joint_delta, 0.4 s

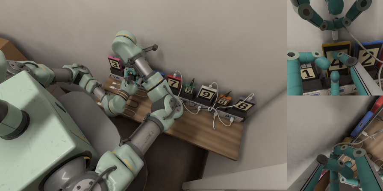R joints 66 -7 -66 94 86 -132 -79, 509 147 1042, 45 16 -88, -78 -42 -47, 13, tips 0 28 99, 7 1 140, -8 1 141. L joints 33 26 -86 116 -7 -132 -109, 487 143 974, 95 31 0, 28 -86 43, 10, tips 0 1 147, 16 -10 108, -17 -10 109. Torso joints 449. Base. Camera 169 -295 1705, 28 39 -88, 75 -66 -5

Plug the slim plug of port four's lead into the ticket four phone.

R499499501497498502497487t500500501i488498493m512499493 L504503502496503505501503t500506503i500500501m500500500 B500500500
